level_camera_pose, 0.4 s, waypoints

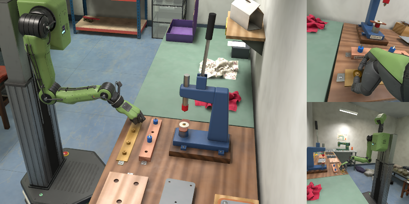R -77 1039 1443, 21 93 31, 83 0 -56, 10, tips 18 29 107, 18 63 108, 6 44 69, -10 41 61. Base. Camera 1053, 0 54 84, 100 0 0
R481760611521593531583500444010t500500500i500500500m500500500r500500500 B500500500

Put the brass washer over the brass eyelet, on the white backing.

R481756610521593531582500443006t499501498i501496499
